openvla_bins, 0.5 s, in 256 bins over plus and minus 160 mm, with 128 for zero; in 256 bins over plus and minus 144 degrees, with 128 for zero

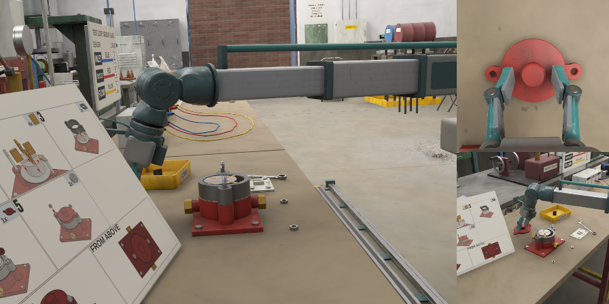R -196 97 970, -29 94 17, -4 -19 98, 50. Base. Camera 302, -5 -98 -20

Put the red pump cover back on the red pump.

128 128 128 128 128 128 0 128 128 128
